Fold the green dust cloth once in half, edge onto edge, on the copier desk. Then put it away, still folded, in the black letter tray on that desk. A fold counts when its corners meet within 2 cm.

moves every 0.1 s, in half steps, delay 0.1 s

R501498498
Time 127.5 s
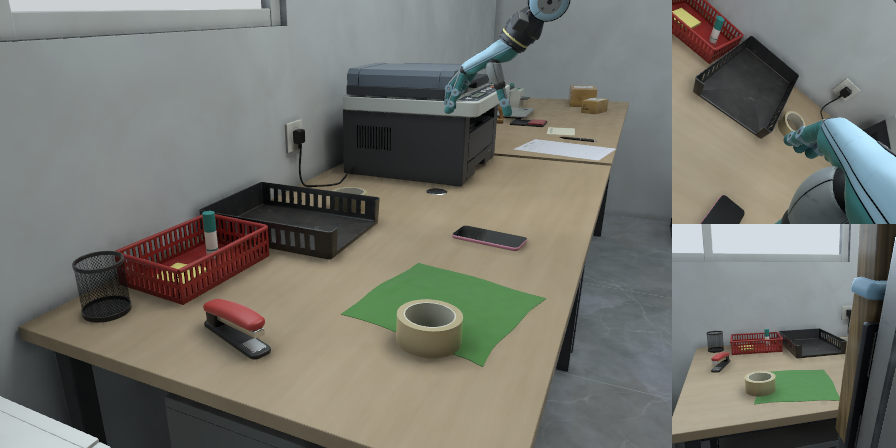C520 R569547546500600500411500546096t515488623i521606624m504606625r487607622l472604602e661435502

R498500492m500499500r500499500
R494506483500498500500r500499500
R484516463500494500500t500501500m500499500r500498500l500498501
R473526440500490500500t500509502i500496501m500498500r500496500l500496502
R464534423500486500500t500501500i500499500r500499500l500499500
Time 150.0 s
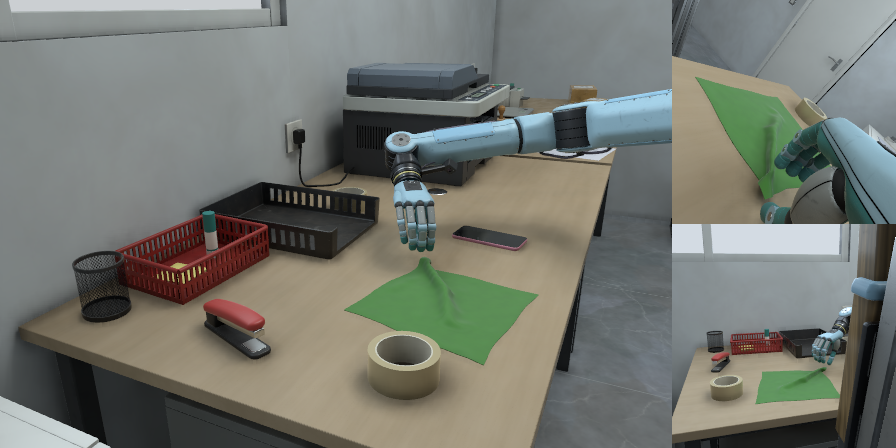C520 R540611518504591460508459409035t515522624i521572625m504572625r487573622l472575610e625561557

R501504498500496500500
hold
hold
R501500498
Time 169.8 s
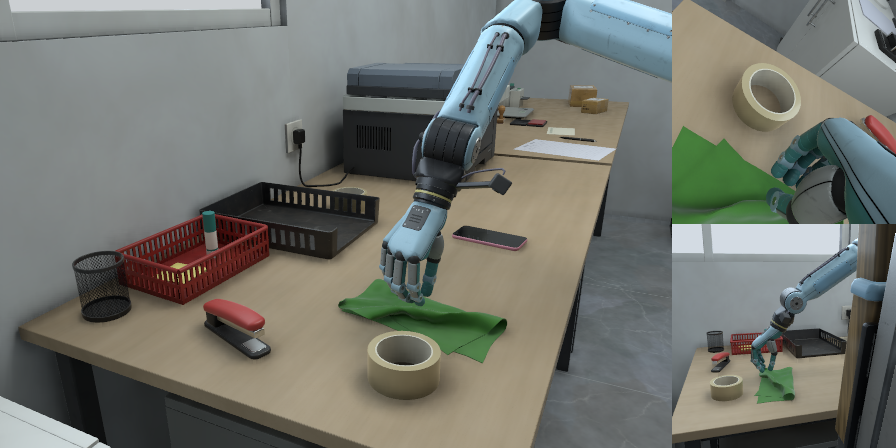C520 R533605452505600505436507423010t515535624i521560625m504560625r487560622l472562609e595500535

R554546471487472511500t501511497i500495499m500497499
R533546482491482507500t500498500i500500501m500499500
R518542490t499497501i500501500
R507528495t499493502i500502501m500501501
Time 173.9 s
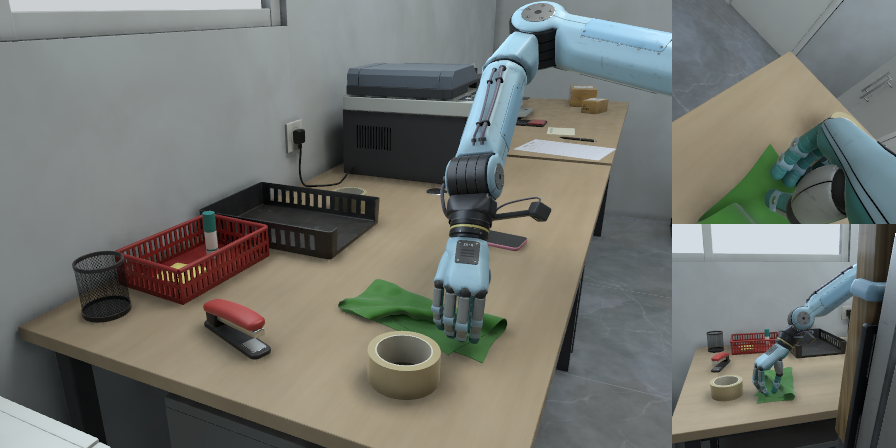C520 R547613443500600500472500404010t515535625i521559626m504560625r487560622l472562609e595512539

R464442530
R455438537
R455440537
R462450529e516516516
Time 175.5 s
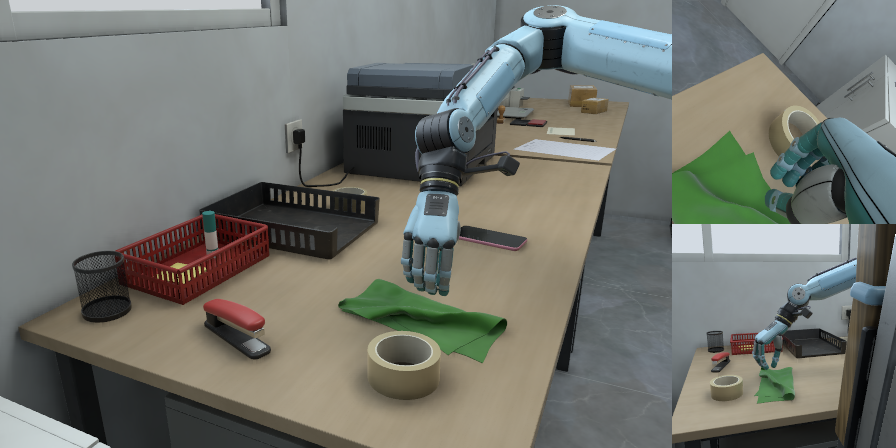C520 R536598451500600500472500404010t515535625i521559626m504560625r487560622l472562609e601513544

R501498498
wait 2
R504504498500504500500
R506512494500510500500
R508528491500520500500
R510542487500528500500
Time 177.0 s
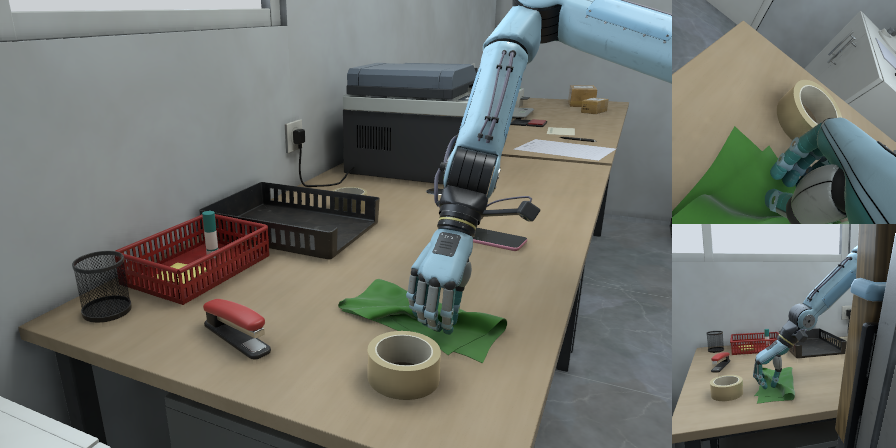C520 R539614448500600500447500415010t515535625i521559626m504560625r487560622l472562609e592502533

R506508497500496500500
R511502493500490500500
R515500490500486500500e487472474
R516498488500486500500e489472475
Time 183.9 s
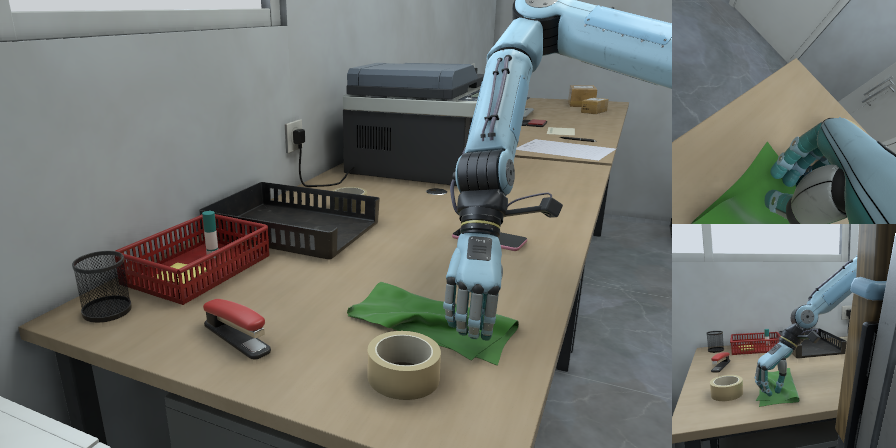C520 R551611443500600499475499403012t515534625i521560626m504560625r487561622l472563609e596508539

R489484519500460500500t500496500i500503500m500503500r500503500l500503500
R486486524498456499500t500499500i500501500m500501500r500500499l501500500
R485488526498454499500t500496500i500504500m500504500r500504500l501504500
R487486527498452499500t500500499i500501500m500501500r500501500l500501500e501574510
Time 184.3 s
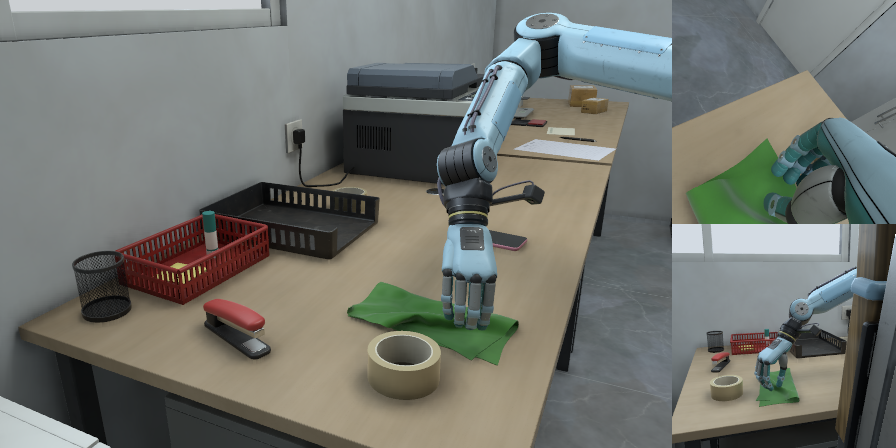C520 R549609446500600499495499400018t515531625i521563626m504563625r487563621l472565610e599522545

R487486527498452499500t500497500i500503500m500503500r500504500l500504500
R485488526498452499500t500499500i500501500m501500500r500501500l500501500
R486488524498454499500t500496500i500504500m500504500r500504500l500504500
R488490521498460499500t500499500i500501500m500501500r500501500l500501500
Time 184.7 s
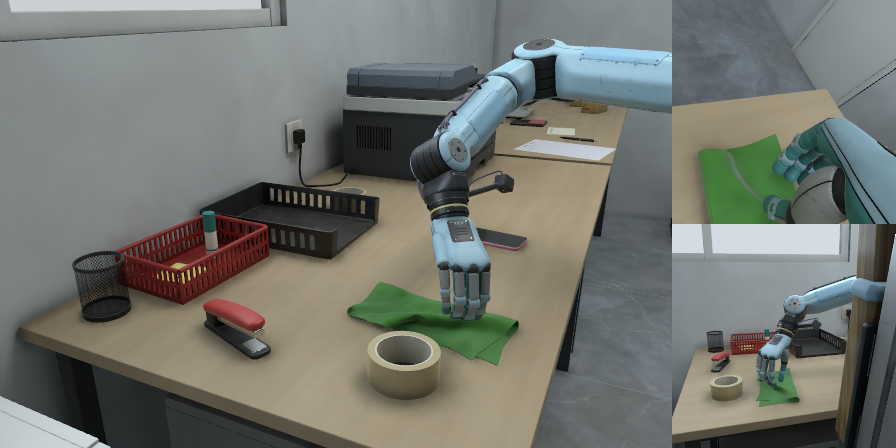C520 R546607451501600498525498403023t515528625i521566626m504566625r487567621l473569610e598530545

R490492517500468500500t500496500i500504500m500504500r500504500l500504500
R493494512500478500500t500493500i500506500m500506500r500506500l500506500
R497496505t500490500i500509500m500509500r500509500l500509500
Rt500489500i500511500m500511500r500510500l500510500
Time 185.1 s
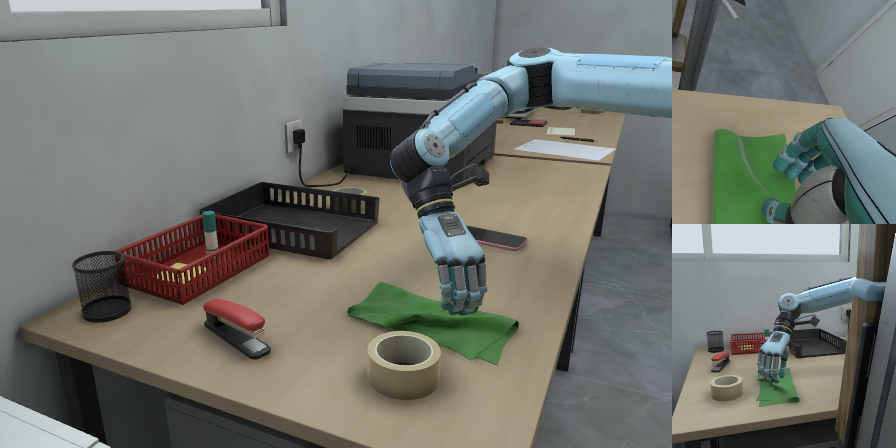C520 R545606454501600498538497408034t515523625i521571626m504571625r487572621l472574610e596532543

Rt500489500i500511500m500511500r500511500l501508500
Rt500491500m500508500r500508500l500508499
hold
hold
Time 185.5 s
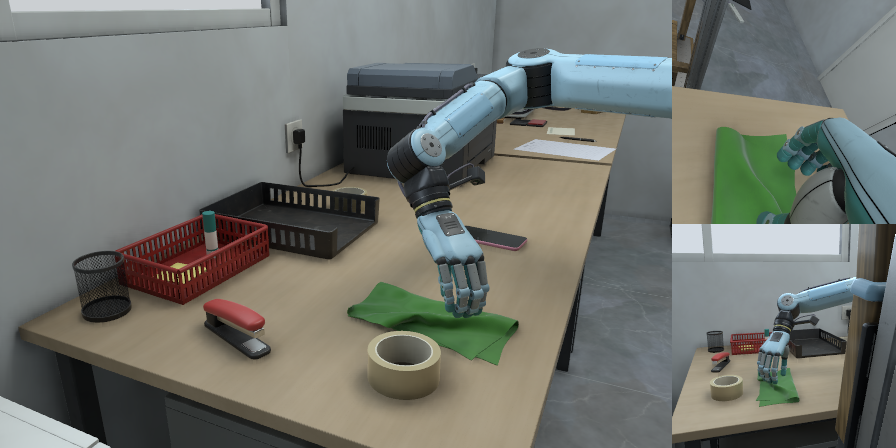C520 R544606454501600498539497408059t515510625i521583626m504584625r487584622l473586609e596532543

R494502503500496500500t500499500
R485506505500492500500t500499500i500501500m500501500r500501500
R473514507500488500500t500496500i500505500m500505500r500505500l500504500
R466520510500488500500t500493500i500508500m500508500r500508500l500507499
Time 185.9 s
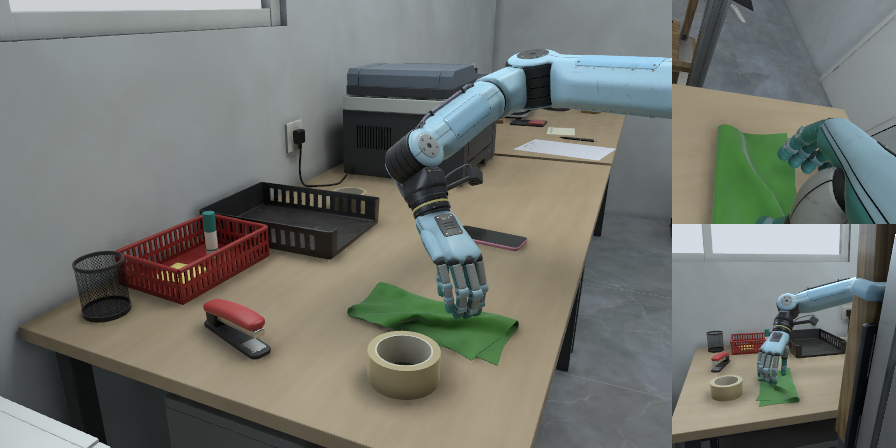C520 R542607454501600498543497410062t515508625i521585626m504585625r487586622l472588609e594534541

R473526507500490500500
R482528503e488530488
R492528502e492526490
R497524501
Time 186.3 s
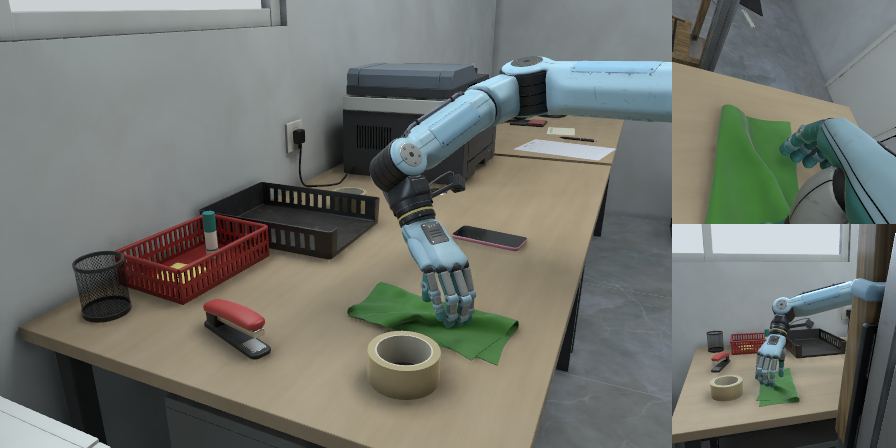C520 R539611456501600497546497411075t515502625i521592626m504592625r487592622l472594608e592538539

R500516500
hold
R501502498500500500500
R501500498
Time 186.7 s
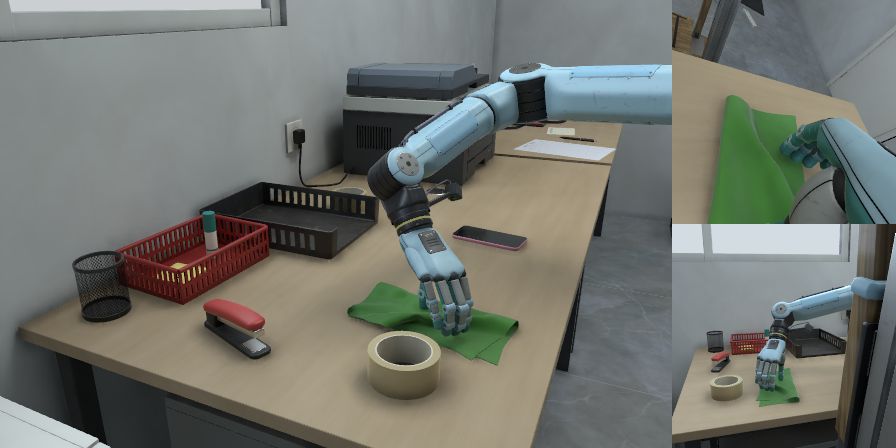C520 R538614456501600498547497412075t515502625i521592626m504592625r487592622l472594608e592539539

hold
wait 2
R503500499
R503504499
R501506498
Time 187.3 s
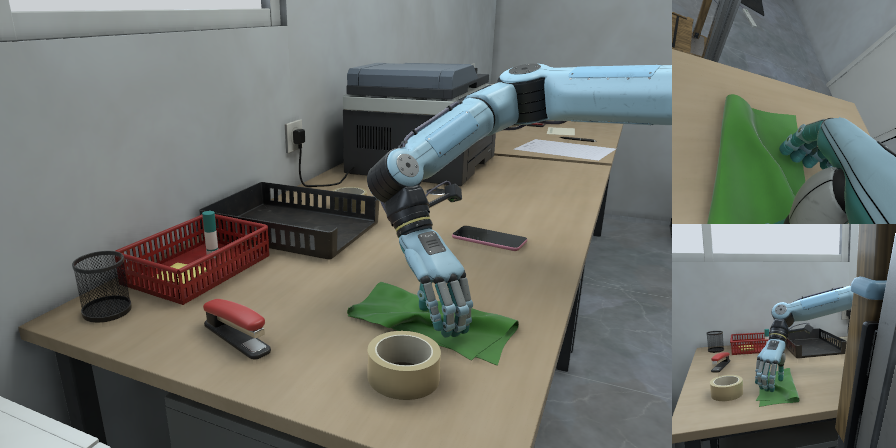C520 R538615456501600497547497412075t515502625i521592626m504592625r487592622l472594608e591539539

R501508498
R501510498
R501510498
R501510498
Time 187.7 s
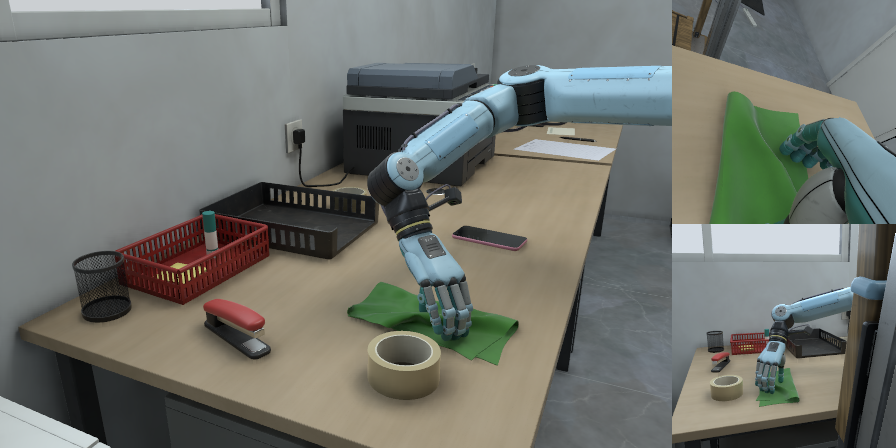C520 R538616456501600498547497412075t515502625i521592626m504592625r487592622l472594608e591540538

R503498499
hold
hold
hold
R500498500t501500500
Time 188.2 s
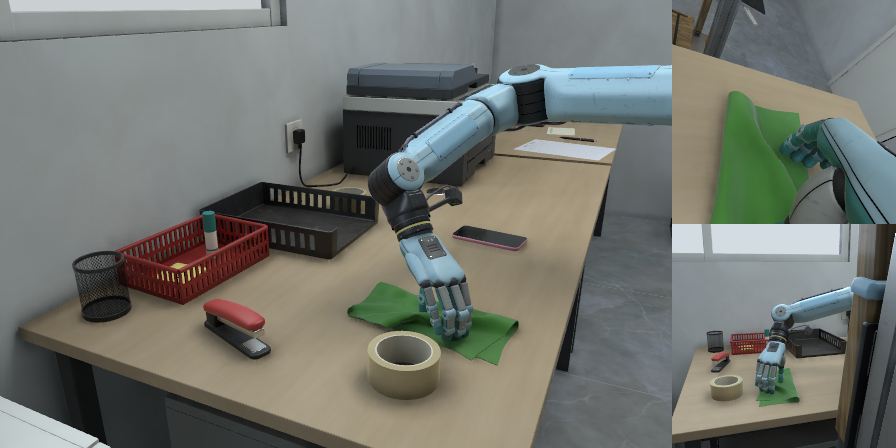C520 R538616456501600498547497412075t514502624i521592626m504592625r487592622l472594608e591540538

hold
hold
R501500498
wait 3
R503502499
R503504499502500501500t501497500i500502500m500502500r500502500l500502499
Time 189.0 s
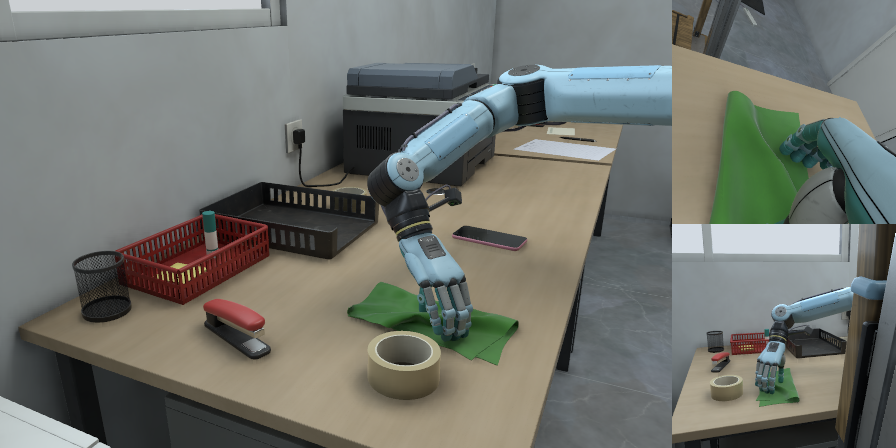C520 R538616456501600498547497412075t515502624i521592626m504592625r487592622l472594608e591540538

R502504497t501496500i500503500m500503500r500503500l500503499
R503504495i500502500m500502500r500502500l500502499
R503504495t501494500i500504500m500505500r500504500l500504498
R506504494i500502500m500503500r500502500l500502499
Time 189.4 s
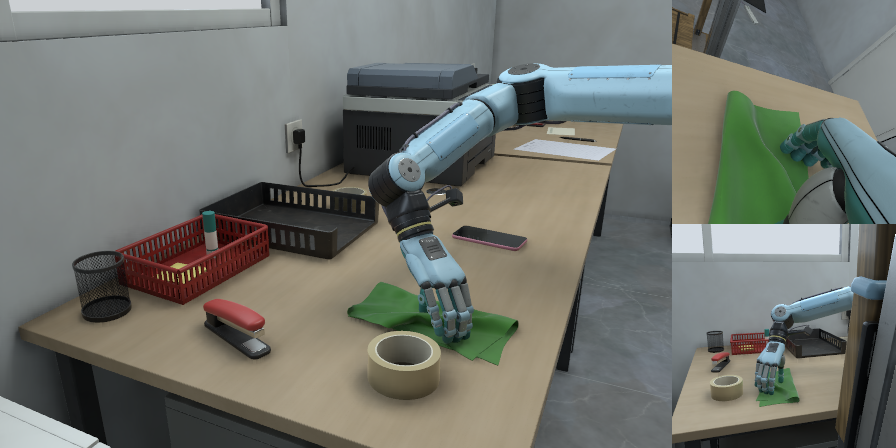C520 R538616455501600499547499412081t515499625i521595626m504594625r487595622l472596607e591539538

R506504494t500492499i500505500m500507500r500505500l500504498
R506504494t500492499m500507500
Rm500507500
Rm500506500
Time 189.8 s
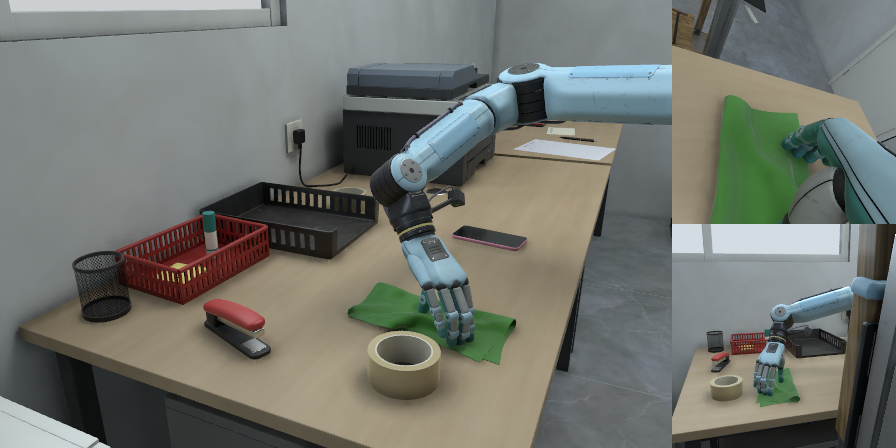C520 R539616454501600499546498411094t515491624i521600626m504600625r487600622l472600605e591539538

hold
Rt500503501i500499500m500499500r500497500l500502499
Rt500510502i500496501m500496500r500494500l500499501
Rt500515503i499494501m500494500l500496502
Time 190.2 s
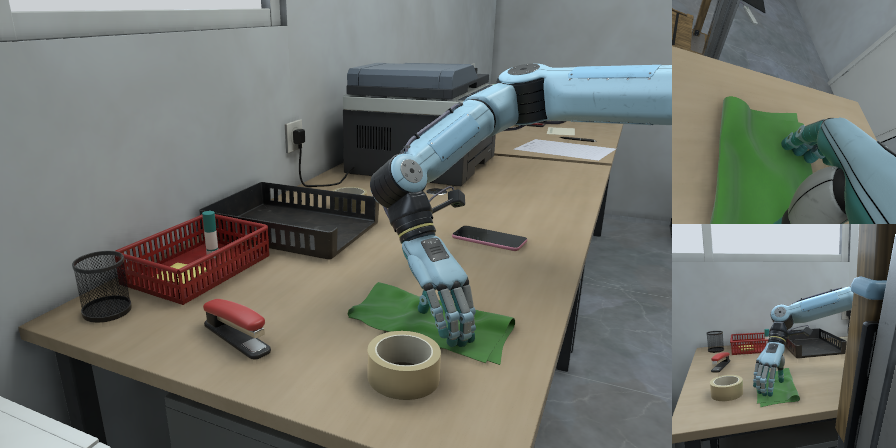C520 R539616454501600498546498411093t515492624i521599626m504601625r487597622l472601604e591539538

Rt500515503
Ri500496500m500496500l500496502
Rt501507501i500499500r500499500
Rt501503500i500501499m500500501l500498501
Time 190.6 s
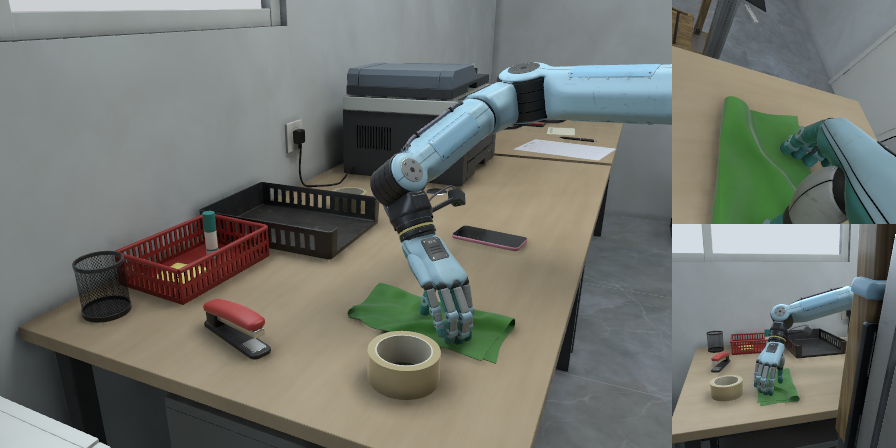C520 R539616454500600499546499411081t514499626i521593626m504596625r487594622l472596607e591539538

Rt501501500i500502500r500499500
Rt501501499i500502499r500499500
Rt501500500i500502500r500498500l500499500
Rm500501500r500499500
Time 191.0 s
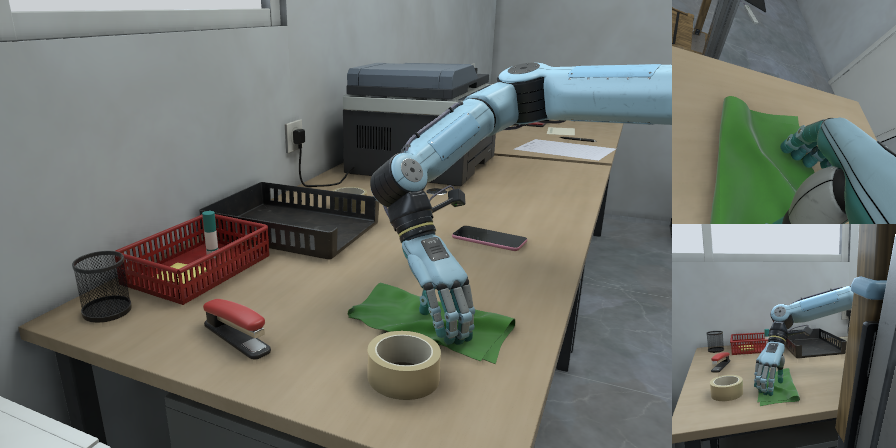C520 R539616454501600499547498411084t514497625i521596626m504595626r487593622l472593608e591539538

R504506493498500499500t501499500i500503500m500503500r500502500l500502499
R505506491t501498500r500506500l500504499
R507506488t501494499i500506499m500508500r500509500l500507497
R507506488t501493498i500508498m500511499r500512500l500509496
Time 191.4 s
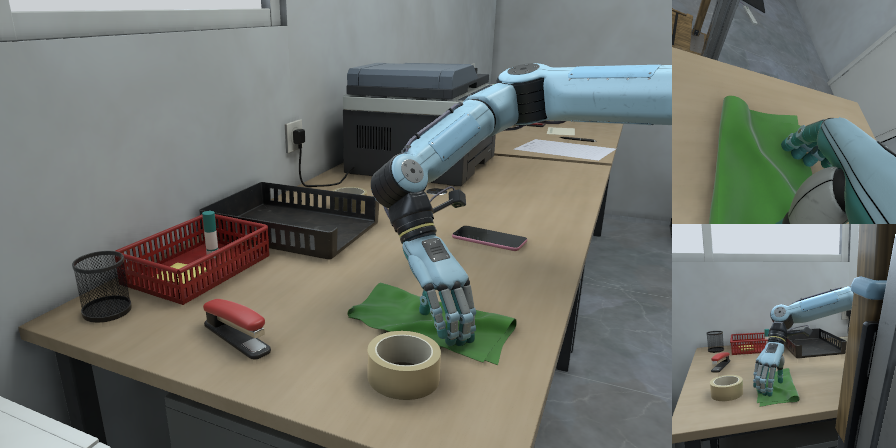C520 R539616453501600498546498411091t515493624i521599626m504598626r487598622l472597606e591539538

Rt501493498m500511499
R505502496t500494498m500509499
R504490498m500506500
R503478499t500499500i500498501m500501500r500498500l500499501
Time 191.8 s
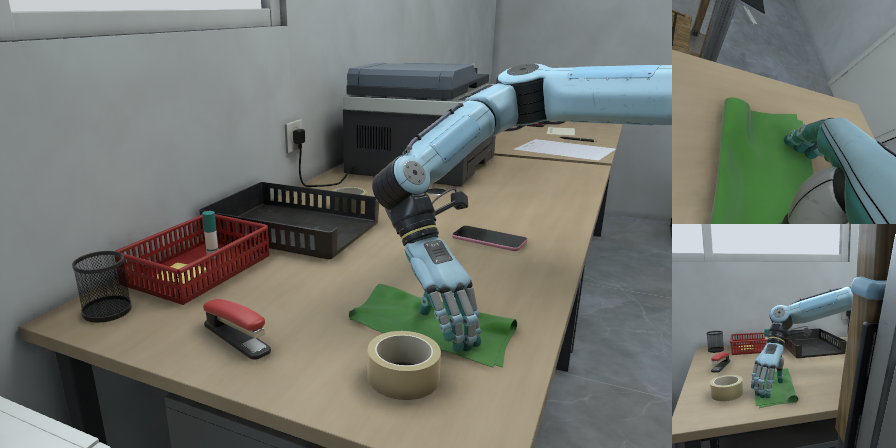C520 R540617452501600498547498412096t515487623i521606624m504609625r487607622l472604602e590539537

R500466500498502499500t500499499i500500501m500501500r501500500l500500501
R499460502500506500500t500503501i500498501m500495500r500499500l500499501
R495460504500518500500e516480516
R490462508500528500500t500505502i500498501r500498500l500499501
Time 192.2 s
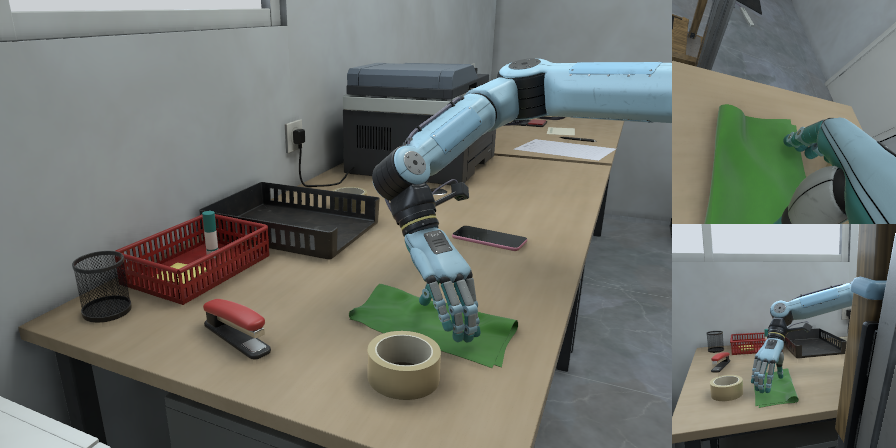C520 R540611452501600498543498410096t515488623i521604625m504606625r487605622l472603603e591536539

R487464511500540500500t500504501r500498500
R483462513500546500500t500509502i500496501m500498501r500496500l500498501
R481462512502550501500t500502500i500499500m500497500r500499500
R480462514502550501500t500502500i500497500m500494500r500497500l500498501
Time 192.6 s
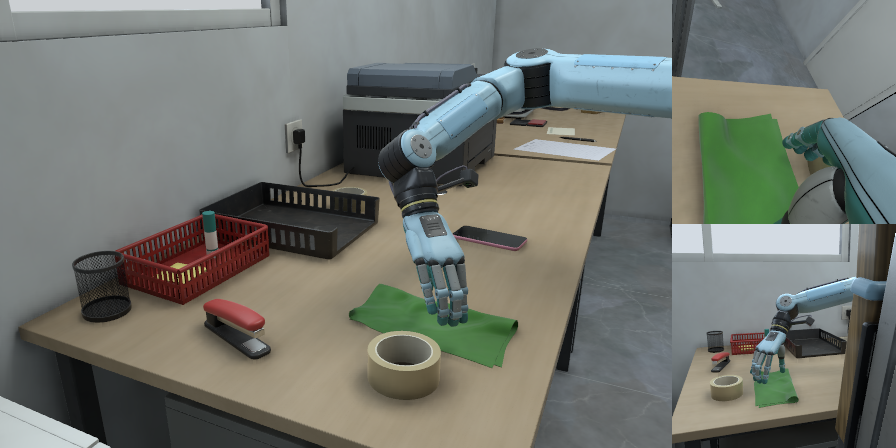C520 R536605455500600498518498402092t515495625i521601626m504603625r487602622l472599605e596530543

R480462514502552501500r500497500e528448519
R480462514500552500500t500504500m500499500r500495500l500499501e528446516
R482462515500552500500t500510502i500496501m500499501e529442514
R483462513500550500500t500503500i500497500m500496500l500499501e526436511
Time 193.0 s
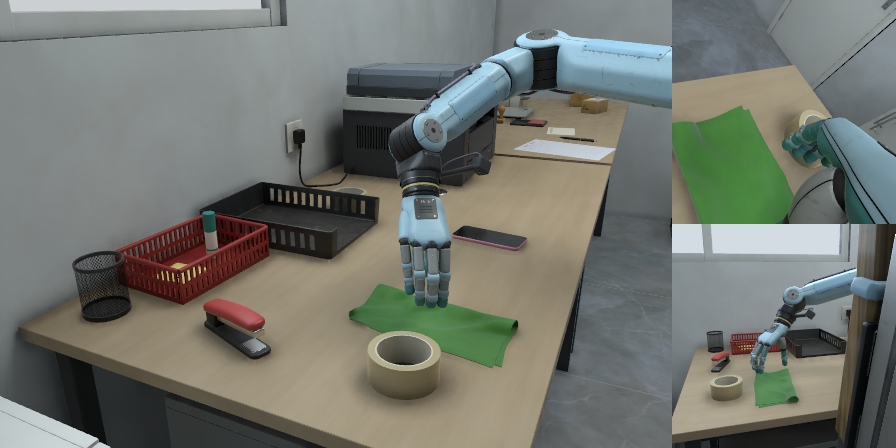C520 R533599457500600499489499401083t515500625i521597626m504600625r488598622l472597606e600521545

R483462513502548501500i500499500m500498500r500498500
R484466512500544500500t500502500i500499500m500498500r500497500l500498501
R488472509500534500500t500499499m500498500r500498500
R491480507500524500500t500501500i501500500m500499500
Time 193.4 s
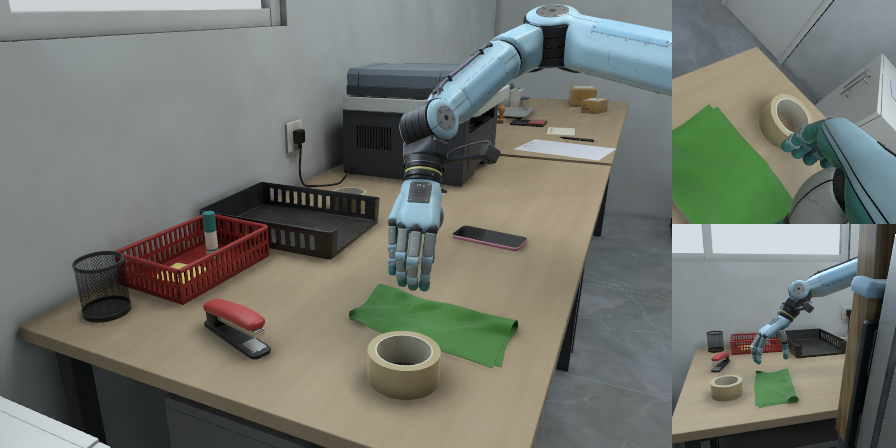C520 R531595459500600499468499405080t515501625i521596626m504597625r488595622l473595607e603510546

Rt500505500i500498500m500498500
Rt500499500i500499499
Rt500502500i500501500
R501498498t500496500i500500499m500499500
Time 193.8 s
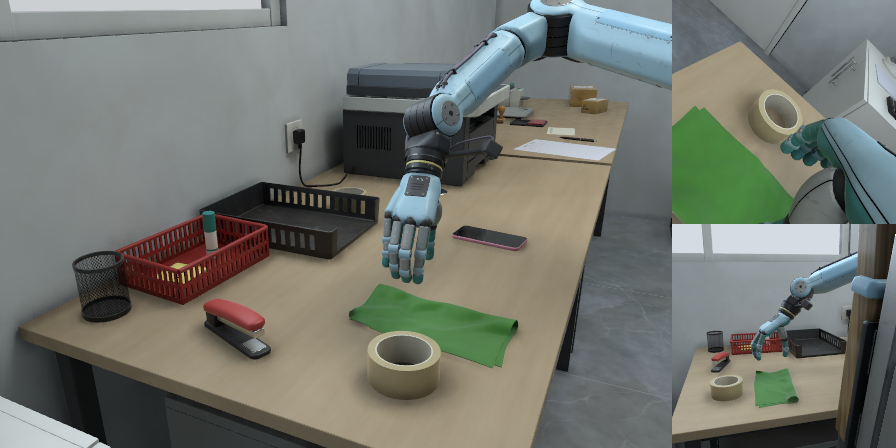C520 R530593460500600499463499407078t515502625i521596626m504595625r488595622l472595607e604507545

hold
Ri500499500
R501498498502502501500
R501498498500506500500
R498498499500510500500i500499500r500499500
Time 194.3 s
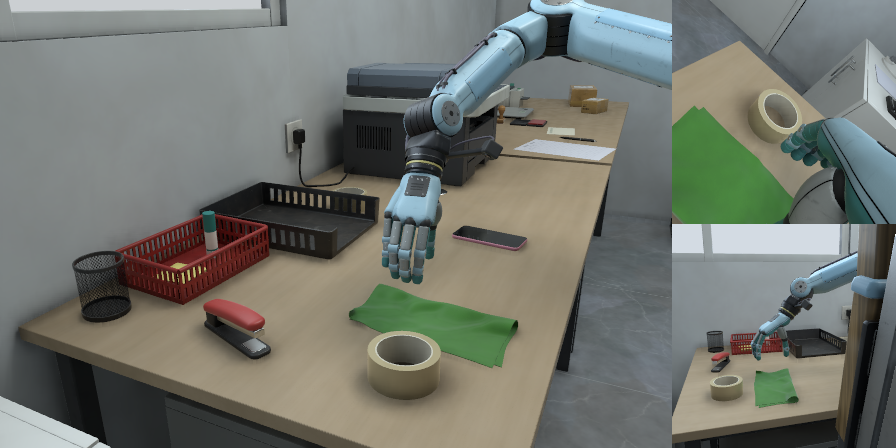C520 R530593460500600499461499408081t515499625i521595626m504594625r488595622l472595607e604506545

R496500500500520500500t500501500m500499500
R494500499500530500500t500506501i500497501m500498500
R494504499502540501500t500501500i500499500m500499500
R492504498502546501500t500502500i500498500m500499500l500499500
